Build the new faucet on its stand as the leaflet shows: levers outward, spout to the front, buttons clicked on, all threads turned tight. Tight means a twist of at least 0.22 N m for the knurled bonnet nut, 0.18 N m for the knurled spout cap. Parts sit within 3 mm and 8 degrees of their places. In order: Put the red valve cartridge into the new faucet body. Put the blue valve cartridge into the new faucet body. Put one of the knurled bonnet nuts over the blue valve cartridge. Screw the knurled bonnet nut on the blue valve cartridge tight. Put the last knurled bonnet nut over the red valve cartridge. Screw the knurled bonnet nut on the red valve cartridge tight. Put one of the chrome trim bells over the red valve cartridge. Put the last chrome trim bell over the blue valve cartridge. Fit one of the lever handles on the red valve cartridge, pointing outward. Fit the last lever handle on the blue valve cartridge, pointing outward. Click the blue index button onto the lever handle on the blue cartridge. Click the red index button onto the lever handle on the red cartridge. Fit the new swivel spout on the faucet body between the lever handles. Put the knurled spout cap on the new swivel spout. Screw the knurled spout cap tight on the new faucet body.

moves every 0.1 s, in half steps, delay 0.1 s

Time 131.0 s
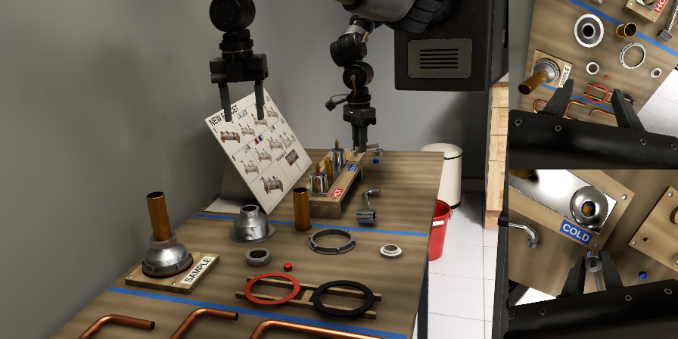C519 R568615600498600496476503597025e587520655 L490561507500600499598500479059e483472451

R479466395499614496500e397462400
R461464398501620494500e398440389
R442464406499622496500e419446396
R424464412500622497500
R409464419500622497500e447462409
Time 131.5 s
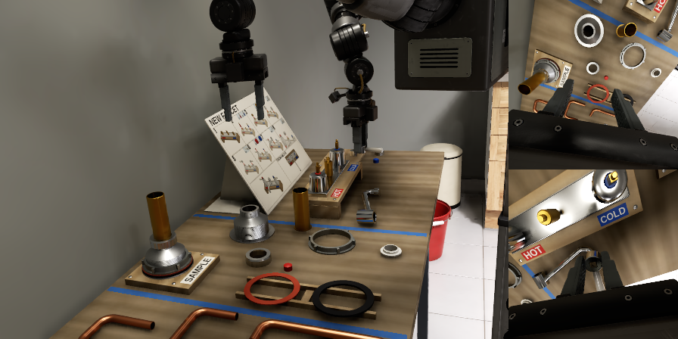C519 R560606574499600498572502570025e561511627 L490561507500600499598500479059e483472451

R399464426500620497500e454456409 L501498502e500502500
R396464429500616500500e462462415 Le499502498
R404468435500606500500e472480425
R423478446500588500500
R442492461500564500500
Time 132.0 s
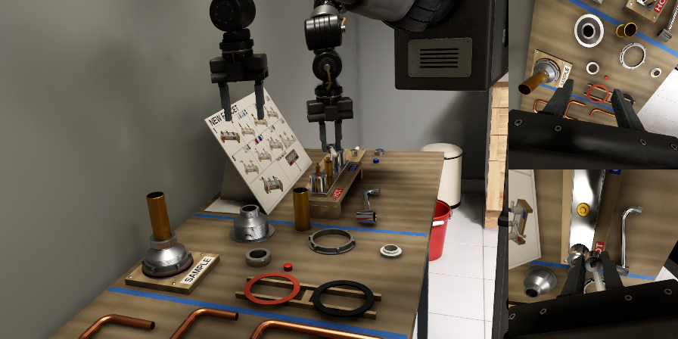C519 R538598556500600500599500484025e553504608 L490561507500600499598500479059e482472451

R468510479500536500500
R487520493500516500500
R497522500
R500514500
hold
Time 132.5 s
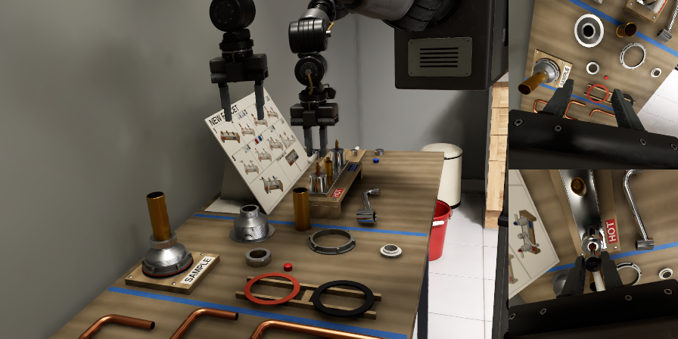C519 R531601552500600500592500462025e551508604 L491561507500600499598500479059e482472451

hold
hold
R501500502
hold
hold
R501512502
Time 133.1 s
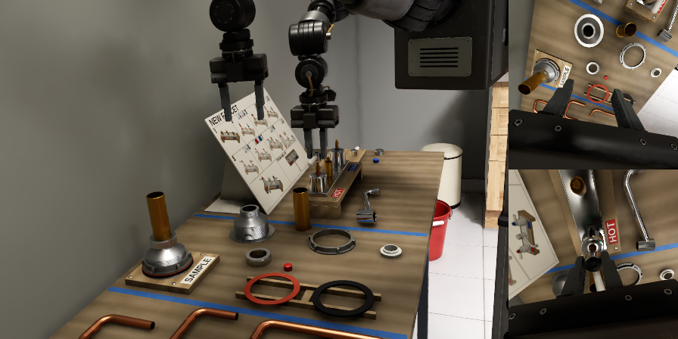C519 R532601552500600500592500462025e551508604 L491561507500600499598500479059e482472451

R501524502498498501500
R500528503
R500524503
R500520503
R500520500
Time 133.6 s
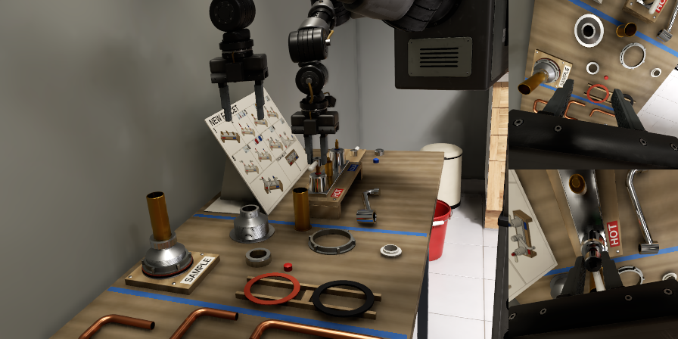C519 R532606553500600499593500463025e552511605 L491561507500600499598500479059e482472451

R500520500
R500520500
R500520500
R501518502
R501516502
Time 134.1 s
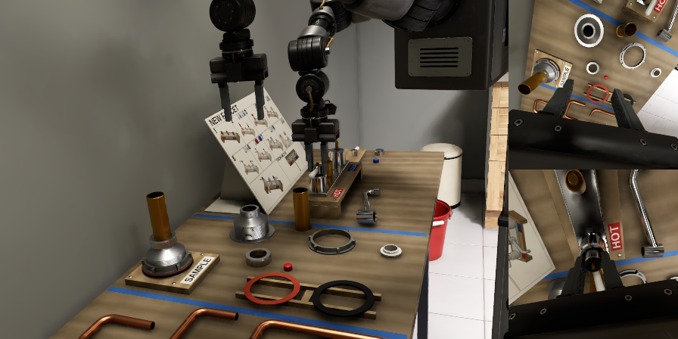C519 R532610553500600499593500463025e552515604 L491561507500600499598500479059e482472451

hold
hold
hold
hold
R501506502
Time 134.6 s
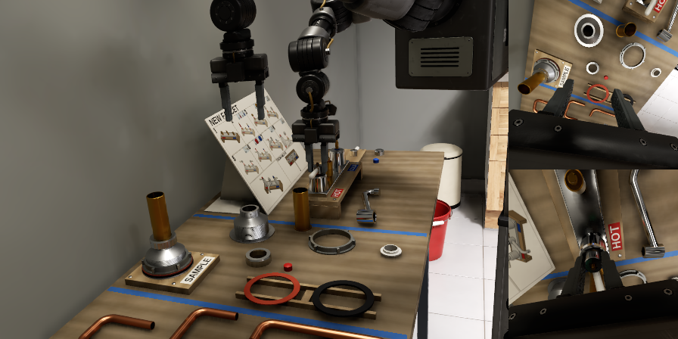C519 R532611553499600499593500463025e552515604 L491561507500600499598500479059e482472451

R501502502
R501500502
R501500502502500499514
hold
hold
hold
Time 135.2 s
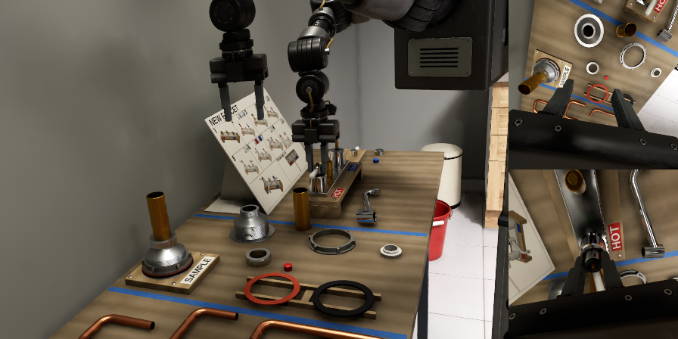C519 R532611553500600500593500463036e552515604 L491561507500600499598500479059e482472451

R500496500
R500480500
R502460506498500501503
R513440530
R527434560e518442569
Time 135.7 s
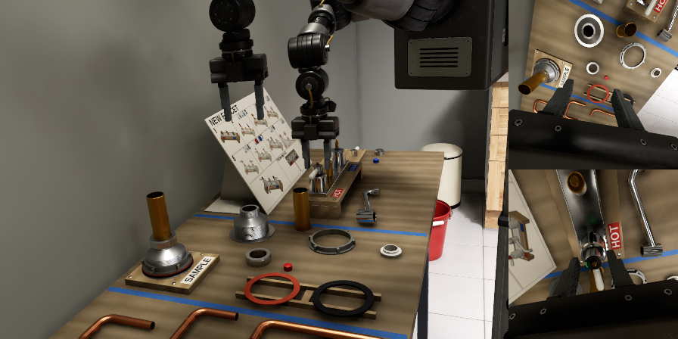C519 R532606553500600499593500463042e552511607 L490561507500600499598500479059e482472451

R541454598
R549486622
R553510633497500500500
R555516635
R555516632
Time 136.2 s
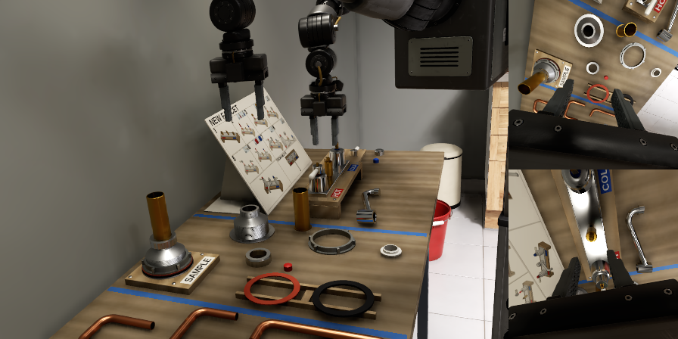C519 R542600578499600498593500463042e565506634 L491561507500600499598500479059e482472451

R555516632500500500500e590500610
R554514631498500501500e601498607
R555514632e607500599
R555514632e613500590
R556516634498502501500e619502577
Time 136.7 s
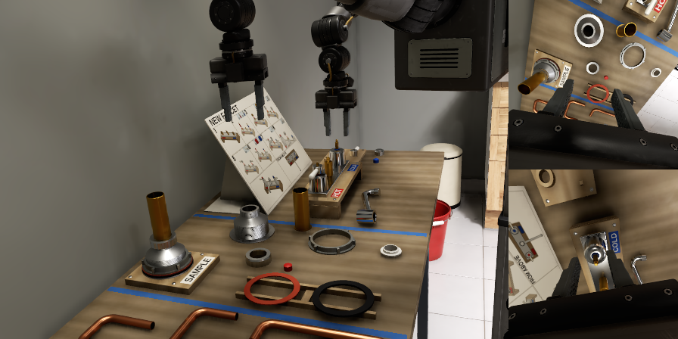C519 R553603606499600497593500463042e584506654 L491561507500600499598500479059e483472451

R553516633e618500567
R553516633e615500557
R554518631498500501500e611500545
R550522623
R537542593
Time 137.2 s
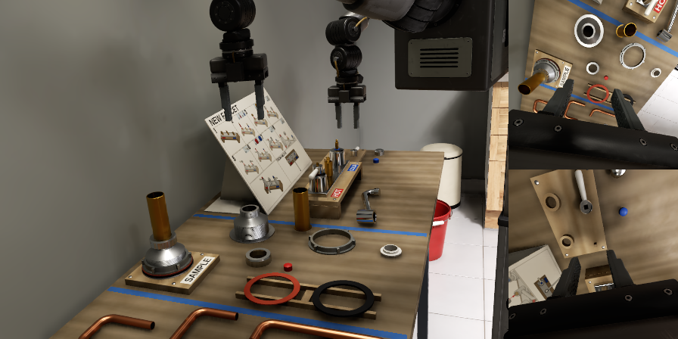C519 R568607641498600495593500462042e616506671 L491561507500600499598500479059e482472451

R523558556
R510560523
R501544507
R499526498
R499516496500500500500
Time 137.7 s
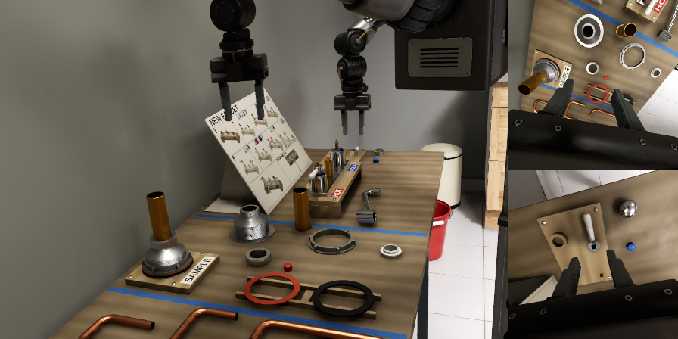C519 R572619651498600495593500462042e620513672 L490561507500600499598500479059e482472451

hold
hold
hold
hold
R500516500
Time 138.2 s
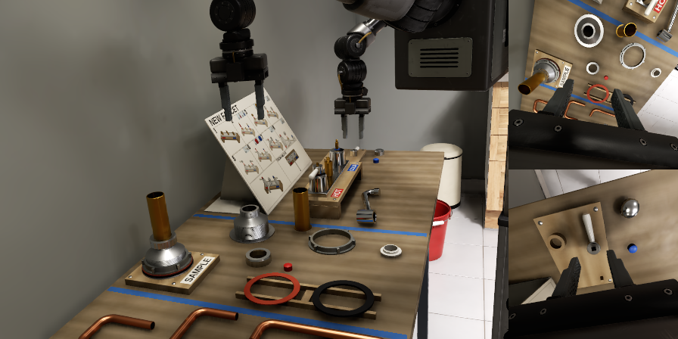C519 R572620651498600495593500462042e619514671 L491561507500600499598500479059e482472451

R502532499
R502550496
R499554496
R499550496
R499538498
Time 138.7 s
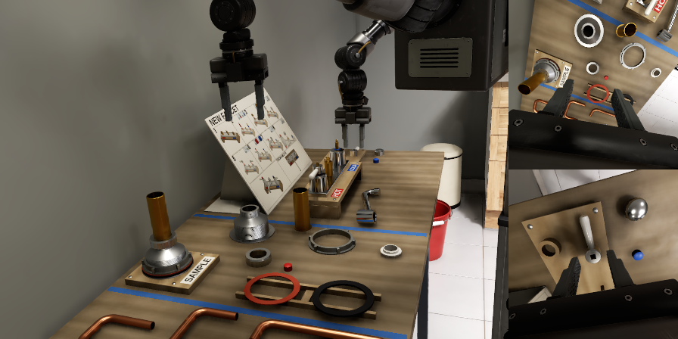C519 R572631650498600495593500462042e617521670 L491561507500600499598500479059e483472451

R499524498
R500514500e493502498
Re494496499
R500502500
hold
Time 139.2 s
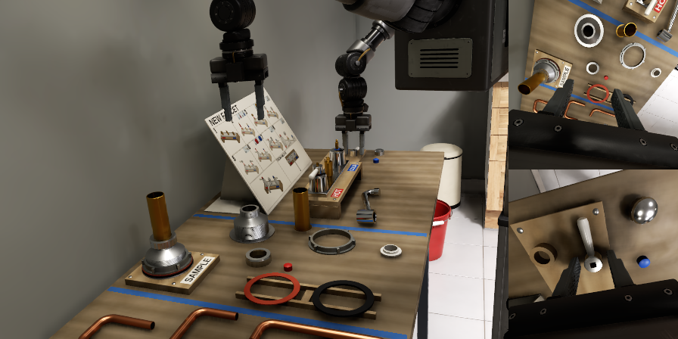C519 R572634650498600495593500462042e616523669 L491561507500600499598500479059e483472451

R500500500500500500460
R500500500500500500460
R500500500500500500462
hold
hold
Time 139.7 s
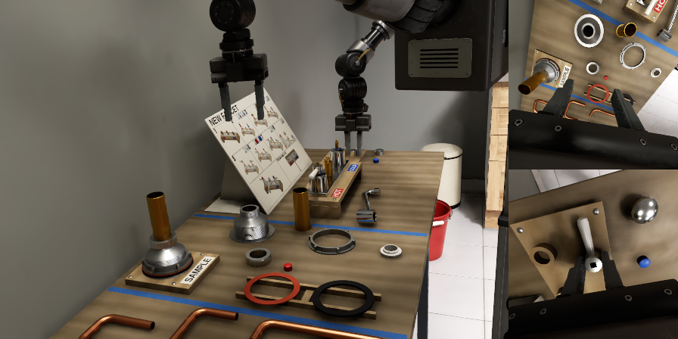C519 R572634650498600495593500462025e616523669 L491561507500600499598500479059e483472451

hold
R498482494
R494462482
R482444454502500499500
R465434416
R456426395502500499500
R453422387503500498500e415460470
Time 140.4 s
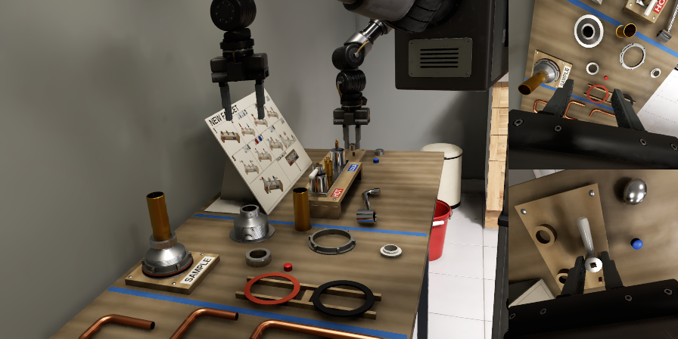C519 R568624640498600496592500462025e609517668 L491561508500600499598500479059e483472451

R454422386503500498500e405458460
R456424388503500498500e402456452
R456424388e398454440
R457426389503500498500
R461436401
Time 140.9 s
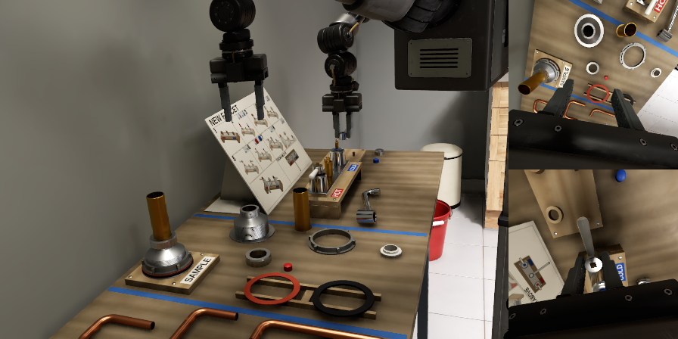C519 R556606614499600498592500462025e586506656 L491561507500600499598500479059e483472451

R469452418
R479484450502500499500
R490510477
R499522496
R501516502
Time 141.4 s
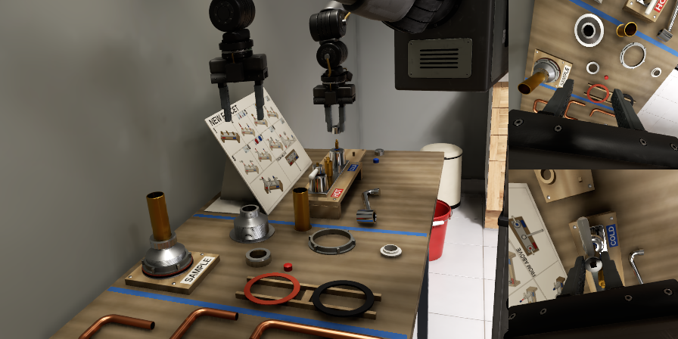C519 R551600600501600500592500462025e576505647 L490561507500600499598500479059e483472451

R500508500
hold
hold
hold
hold
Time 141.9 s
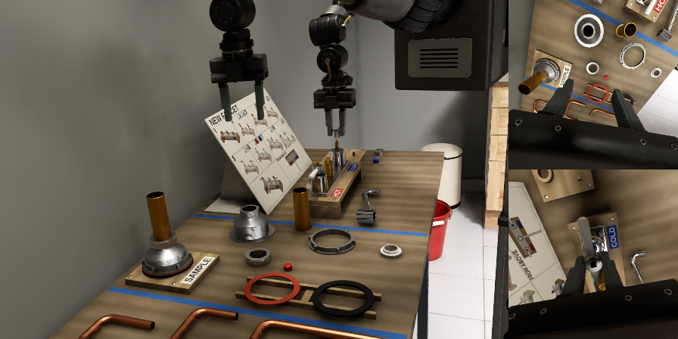C519 R551601600500600500592500462025e576506647 L490561507500600499598500479059e483472451

R502510503503500500500
R502520503
R504526502
R501524502
R501522502502500499500
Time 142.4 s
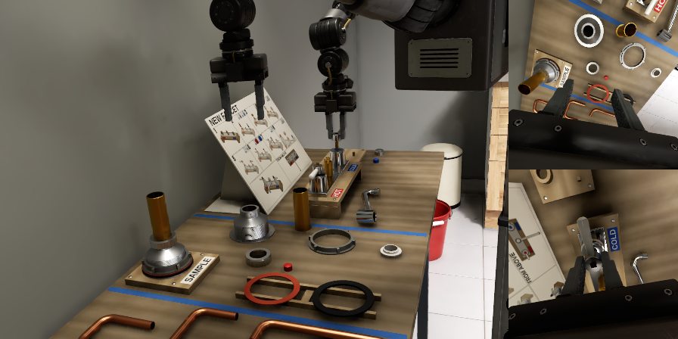C519 R551605600500600501592500462025e576509647 L491561507500600499598500479059e483472451

R501520502
R502522503
R502522503
R502522503
R502520503
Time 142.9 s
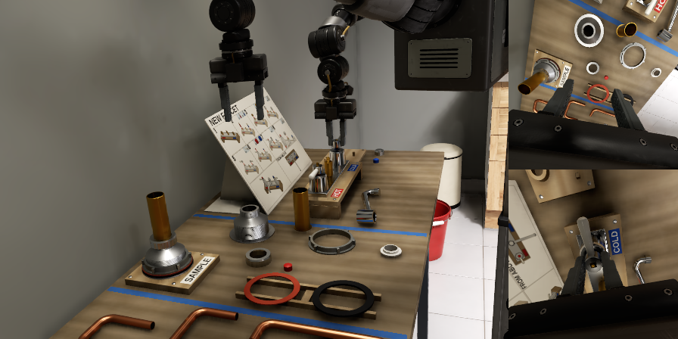C519 R551610600500600502593500462025e575513646 L490561507500600499598500479059e483472451

hold
hold
hold
R502506503
R502500503
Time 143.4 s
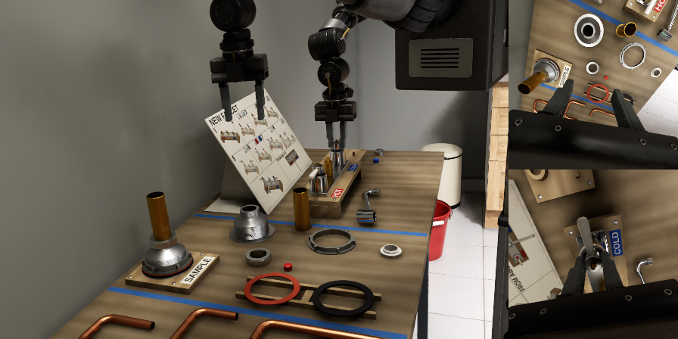C519 R551610600500600502593500462025e575513646 L491561507500600499598500479059e482472451

hold
R502500503500500500514
hold
hold
hold
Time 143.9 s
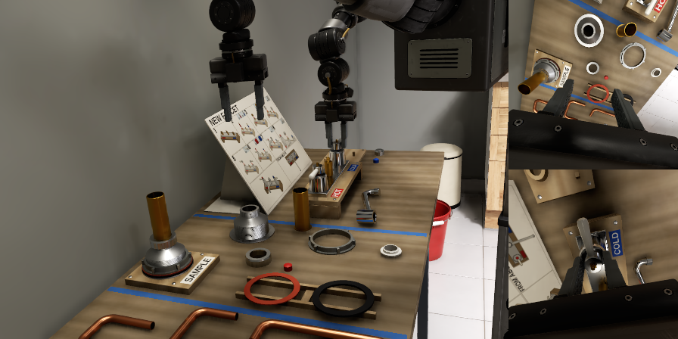C519 R551610600500600502593500462039e576513646 L491561507500600499598500479059e483472451

R500496500
R500478500
R505460504500500500495e501460504
R526446523e524450524 Le500498500
R551448549e554454549
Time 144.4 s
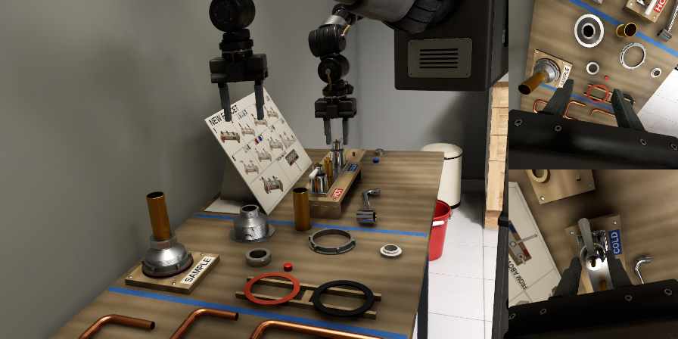C519 R552606601500600502593500462039e577507648 L490561507500600499598500479059e483472451

R573476575e584482572
R591516591e604512578
R597540599497500500500e623526579 Le502500499
R597548599e635528575
R595546596
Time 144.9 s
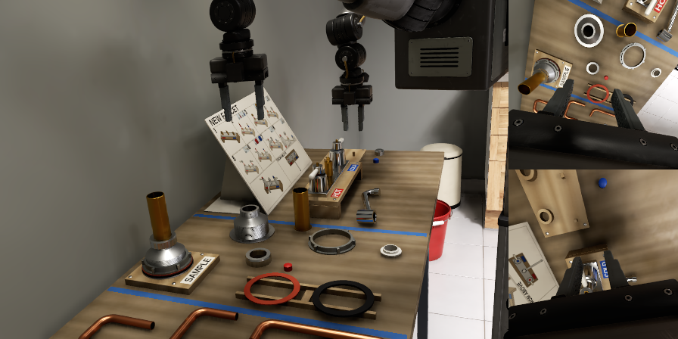C519 R568604617500600501593500462034e596507662 L491561507500600499598500479059e483472451

R592552588
R568562568
R543570542
R518562519
R505546506
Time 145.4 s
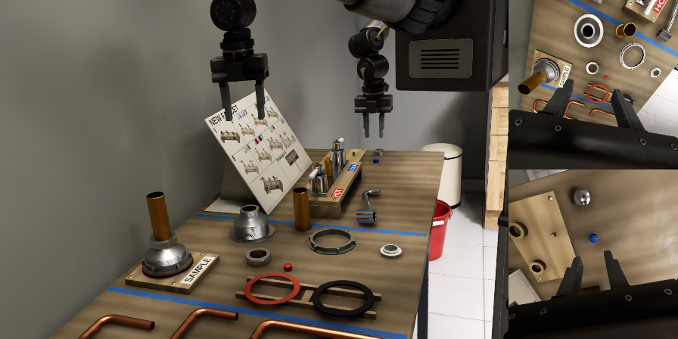C519 R587619636500600500593500462034e623518672 L491561507500600499598500479059e483472451

R497526500
R498516497
hold
hold
hold
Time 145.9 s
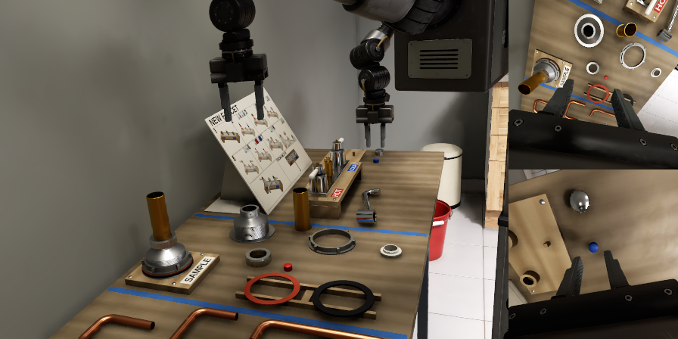C519 R587625636500600500593500462034e622520671 L491561507500600499598500479059e483472451

hold
hold
R500514500e500506500
R500530500e495514496
R502546499e496528495
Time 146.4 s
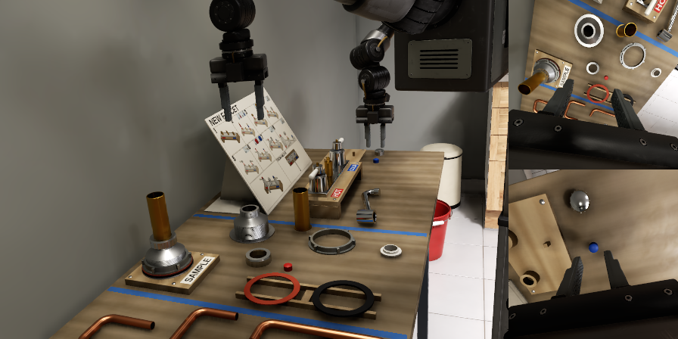C519 R587626636500600500593500462034e622522671 L491561507500600499598500479059e483471451

R500550500e495532494
R500544500e498530494
R500532500e496518495
R502522499
R500514500
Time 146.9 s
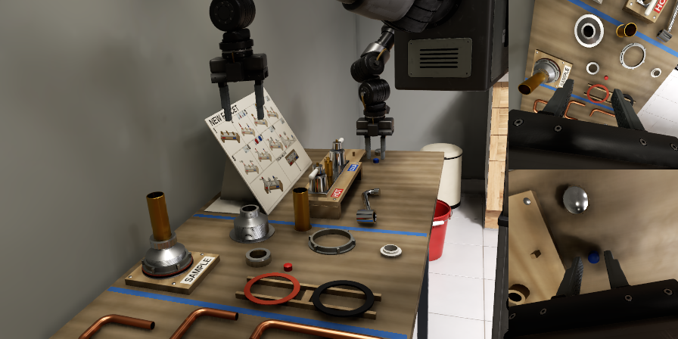C519 R587635636500600500593500462034e621527670 L490561507500600499598500479059e483471451

R500506500
hold
hold
R500500500498500501466
hold
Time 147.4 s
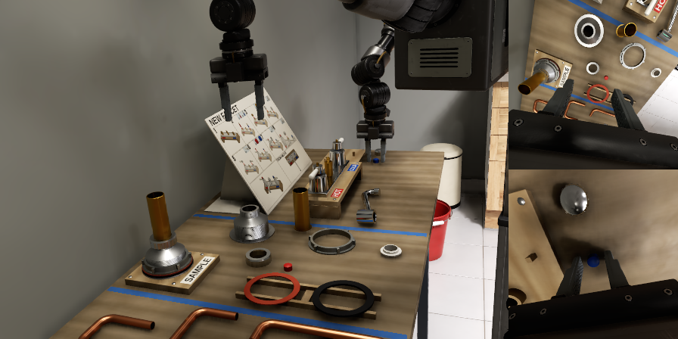C519 R587637636500600500593500462029e621528669 L491561507500600499598500479059e483471451

hold
hold
hold
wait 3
R499484496
R496468485
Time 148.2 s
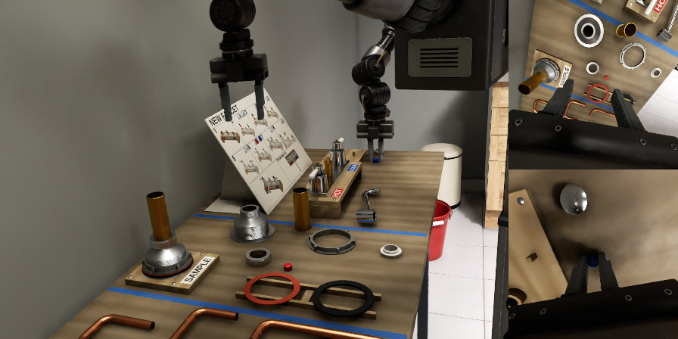C519 R587637636500600500593500462017e621528670 L491561507500600499598500479059e483471451

R486450460
R478442433
R467432412e414472478
R461426404e396466467
R450422407e384456456
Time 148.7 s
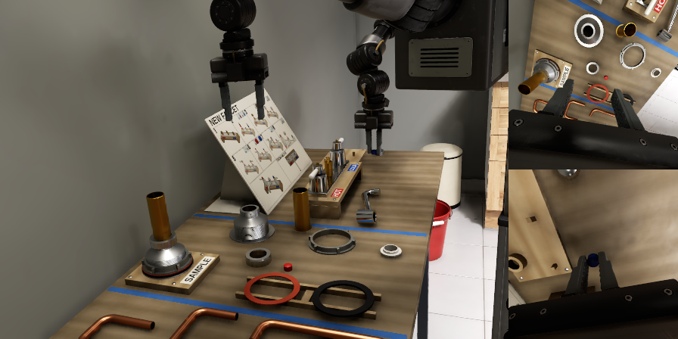C519 R581623621499600500593501462017e608522667 L491561507500600499598500479059e483471451

R440422413e386448452
R426422428
R418422440
R409424452
R408430460
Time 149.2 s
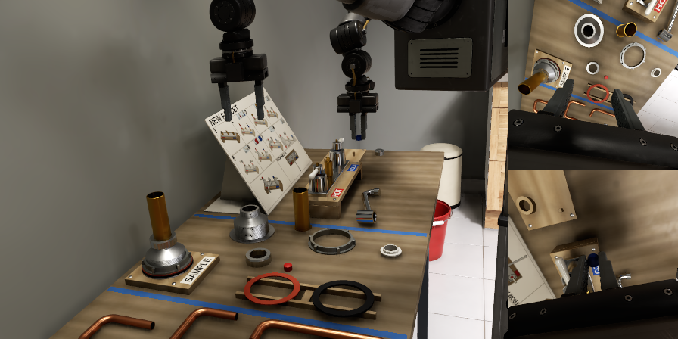C519 R564604604500600500593500462017e584508654 L491561507500600499598500479059e483471451

R421448470
R440468478
R465494487
R485512497
R497520500
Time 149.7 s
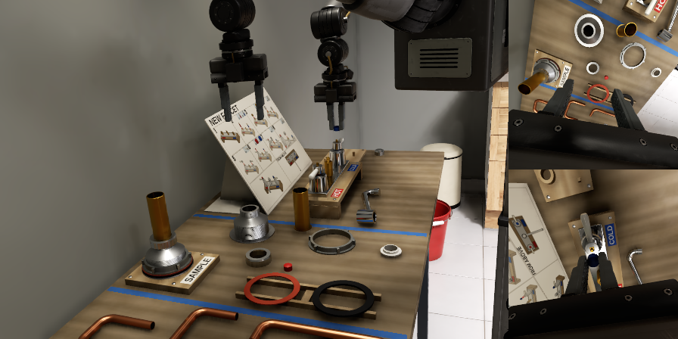C519 R551598599500600500593500462017e577503648 L490561507500600499598500479059e483471451

R501516502
hold
hold
hold
hold
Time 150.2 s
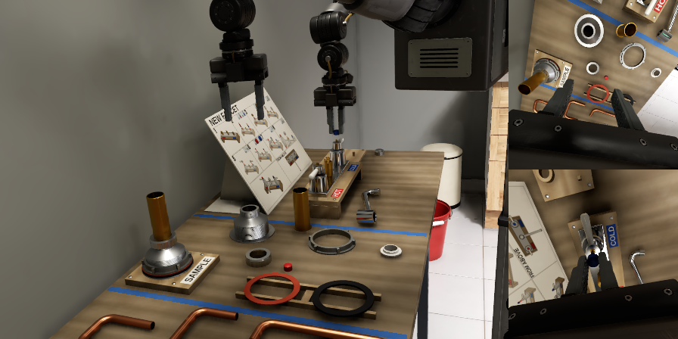C519 R551600599500600500593500462017e577505648 L491561507500600499598500479059e483471451

hold
R501512502
R500524503
R501530502
R501526502
R500522500e496512495
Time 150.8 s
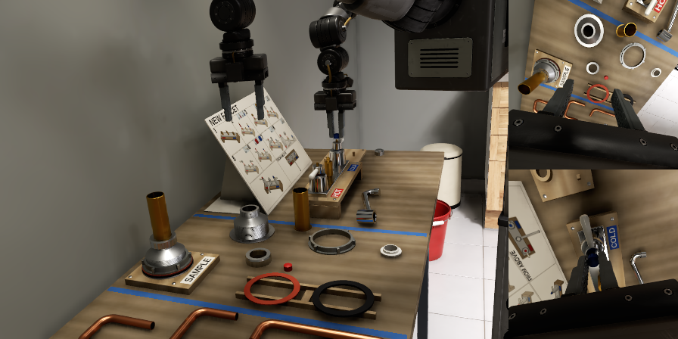C519 R551604600500600500593500462017e577509648 L491561507500600499598500479059e483471451

R500520500
R500520500
R501524502
R501524502
R501518502
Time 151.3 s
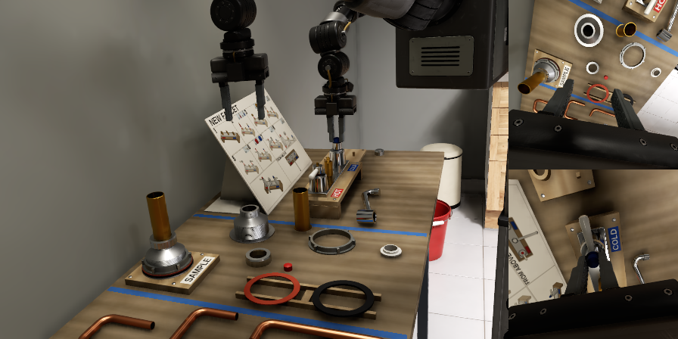C519 R551607600499600500593501462018e577510647 L491561507500600499598500479059e482471451

hold
hold
R501510502
R501502502
R501500502
R501500502500500500514
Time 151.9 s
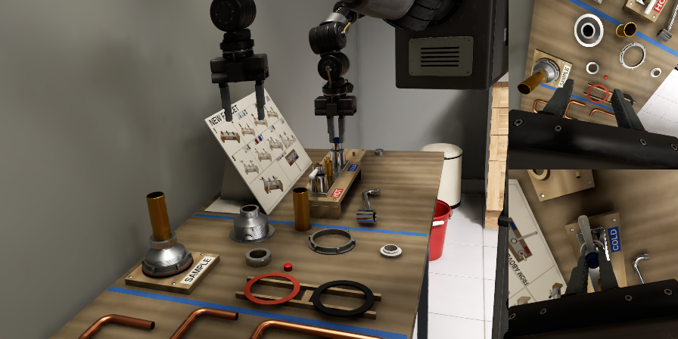C519 R551606600500600500593500462017e577510647 L491561507500600499598500479059e482471451

hold
hold
hold
hold
R500492500
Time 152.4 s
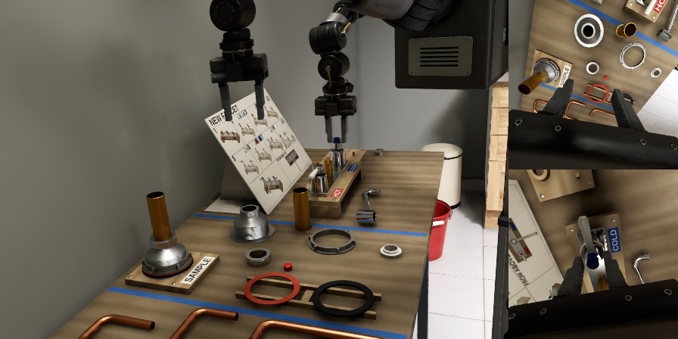C519 R551607600500600500593500462031e577510648 L491561507500600499598500479059e483471451

R500482500
R500478500
R502482499
R502488499
R500490500
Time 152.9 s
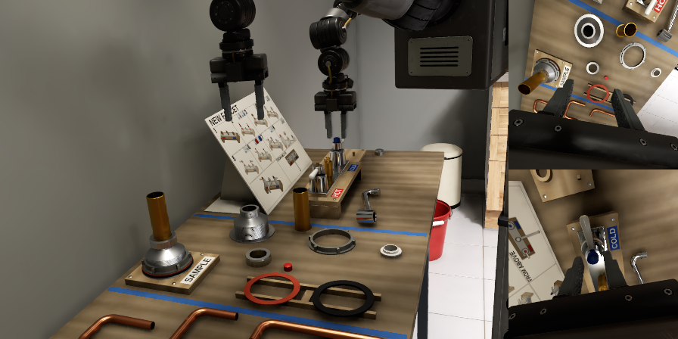C519 R551603600499600500593500462031e577507648 L491561507500600499598500479059e482471451

hold
hold
hold
R500500500502500499469
hold
R500500500500500500500
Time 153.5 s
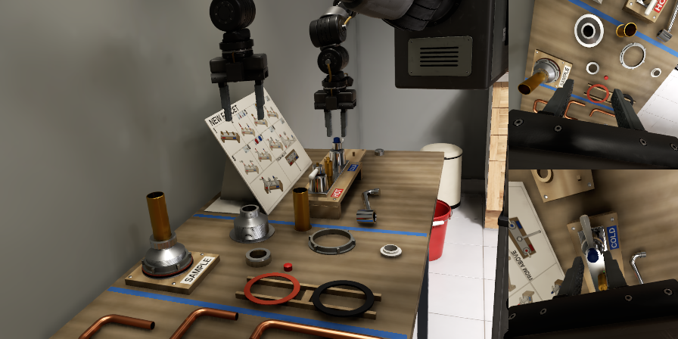C519 R551602600500600500593500462022e576506647 L491561507500600499598500479059e482471451

hold
hold
hold
R502504499
R502510499
R500514500
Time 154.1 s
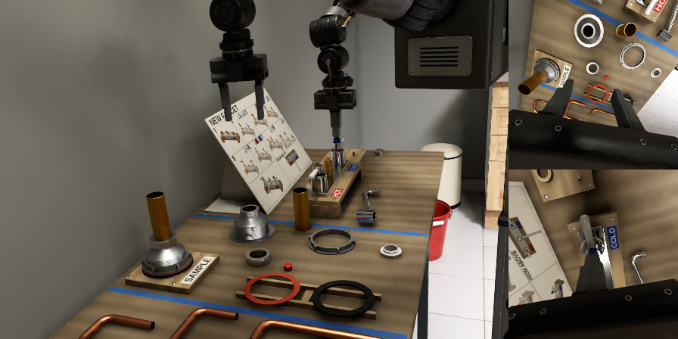C519 R551602600500600500593500462000e577507648 L491561507500600499598500479059e482471451

R500516500
R500522500
R500528500
R500530500
hold
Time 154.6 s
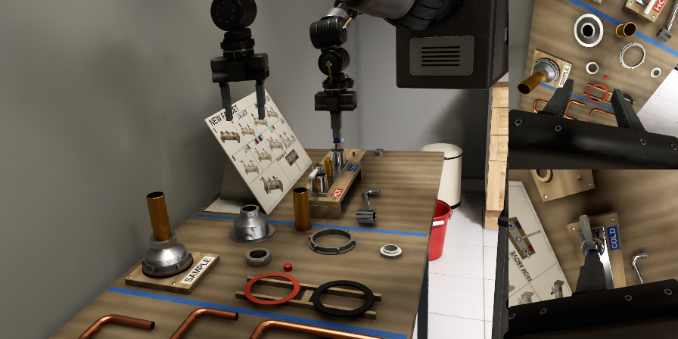C519 R551603600499600501593501462000e577508648 L491561507500600500598500479059e482471451

hold
R500516500
R501502502 L497504502500500500475
R507486509 L500518497
R516470521 L509536485
R536448540e544452537 L518568468
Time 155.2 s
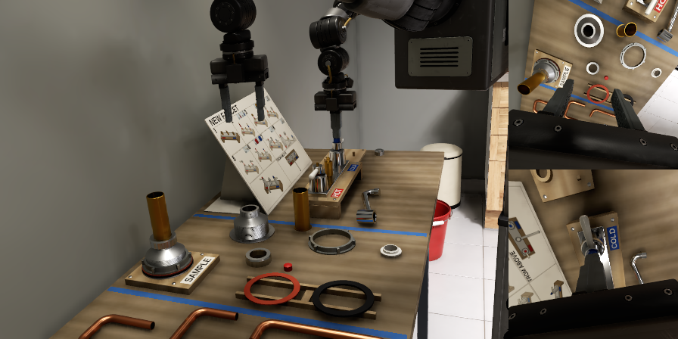C519 R551603600500600500593500462000e577507648 L491562507500600499598500479058e482472451

R555434561e569438553 L527594456e485566481
R569422578 L531616448e483580478
R572416586 L531622448e483588478
R574418589e620414553 L531630445e490612467
R576418588e628414544 L531630445e498616461
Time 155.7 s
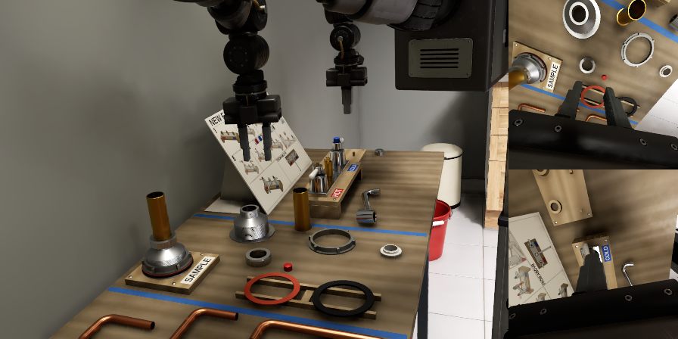C519 R565585617499600500593501462000e600490663 L497588496500600499598500479034e478493445

R575416586e637426535 L531628443e509620453
R574416582e640446530 L531624443
R565428574e622448514 L527610451e523594454
R554442562e599454504 L522590460e523572462
R537462545 L514564476
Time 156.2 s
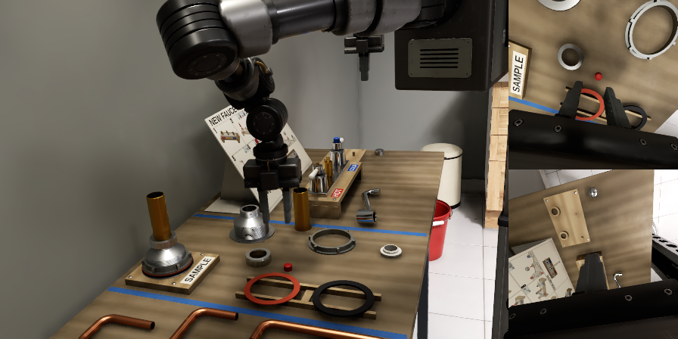C519 R581568634499600500593501462000e626477669 L503614485500600499598500479034e481514437

R523474530 L506544488
R512484519 L500526497
R507490512 L500516500
hold
hold
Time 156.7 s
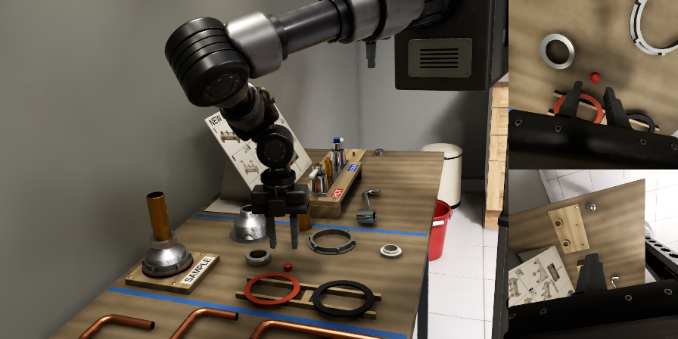C519 R586562641500600500593500462000e638473669 L505625481500600499598500479034e483521434

hold
hold
L502514499
L503530500
L504546499
